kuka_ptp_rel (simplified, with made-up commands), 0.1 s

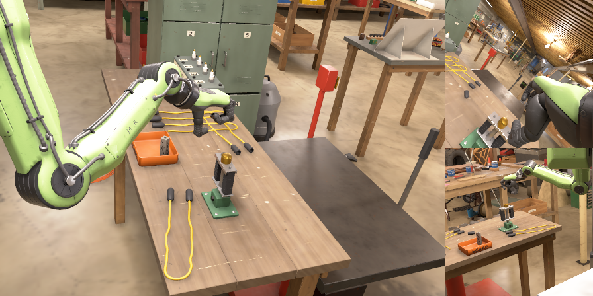R joints -2 24 119 -64 26, 515 -295 239, 32 -13 -94, 91 -21 34, 28, tips 17 17 107, 16 77 107, 6 43 75, -10 40 66. Torso joints 902. Base. Camera -194 -836 705, 70 51 -50, 64 -76 12

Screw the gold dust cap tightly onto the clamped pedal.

END
